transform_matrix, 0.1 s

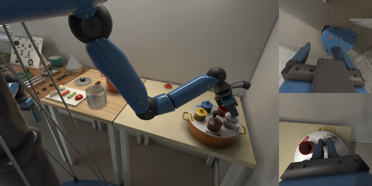R 222 -787 160, -3 -57 -82, -100 6 -1, 16. L 231 248 63, 0 0 -100, 0 -100 0, 94. Base. Camera -376 -369 627, 85 4 -53, 5 -100 1
right matrix: -0.051 -0.998 -0.026 0.222 -0.818 0.057 -0.572 -0.787 0.572 -0.008 -0.820 0.160; gripper: 0.016
left matrix: 1.000 -0.001 -0.002 0.231 -0.001 -1.000 0.002 0.248 -0.002 -0.002 -1.000 0.063; gripper: 0.094
base: 0.000 0.000 0.000

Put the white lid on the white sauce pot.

right matrix: -0.050 -0.998 -0.027 0.222 -0.819 0.056 -0.571 -0.787 0.572 -0.006 -0.820 0.152; gripper: 0.008
